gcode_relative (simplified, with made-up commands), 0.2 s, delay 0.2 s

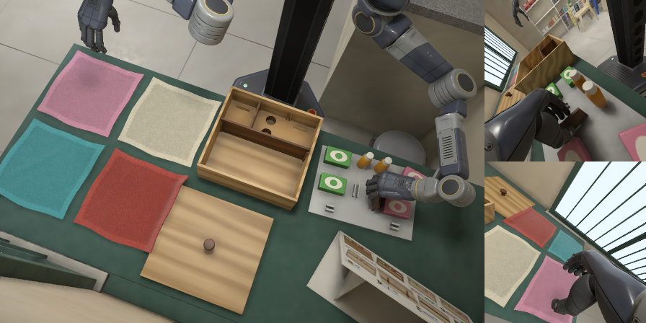R 439 -431 243, 0 0 -100, 100 0 0, 62, tips 15 8 125, 21 85 125, 4 86 125, -12 86 122, -28 89 109. L 447 441 54, -1 -2 -100, 2 100 -2, 21, tips 15 -29 124, 21 -65 125, 4 -65 125, -13 -65 122, -28 -67 110. Base. Camera 949 132 1130, -35 -9 -93, -40 91 7

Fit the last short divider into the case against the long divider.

T1 G91 G1 X0.0 Y0.0 Z0.0 A0.0 B0.0 C0.0 S62.7
T2 G91 G1 X-0.2 Y-0.6 Z0.2
